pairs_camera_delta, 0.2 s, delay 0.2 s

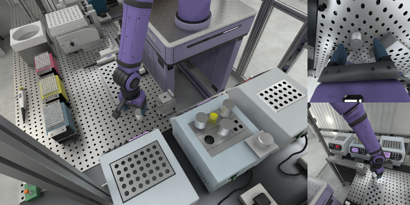R -78 25 786, 7 58 81, -94 -22 25, 70. Camera 719, -8 -58 -81

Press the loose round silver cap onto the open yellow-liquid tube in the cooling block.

position x=+0 y=+2 z=+2 rotation rx=+0.0 ry=+0.3 rz=+0.4
